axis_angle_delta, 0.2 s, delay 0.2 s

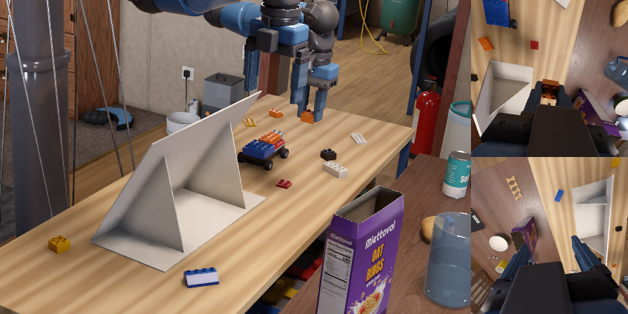R 724 -339 1255, 1 0 -100, -99 12 0, 86. L 659 28 1088, 0 0 -100, 100 -6 0, 31. Base. Camera 1262 -1551 1687, -41 82 -39, 88 47 7

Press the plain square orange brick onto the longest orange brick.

right position: 0.0 0.0 0.1
left position: -4.1 5.0 -2.6; rotation: 0.02 -0.03 1.00 0.5; gripper: 0.0
base: 0.0 0.0 0.0
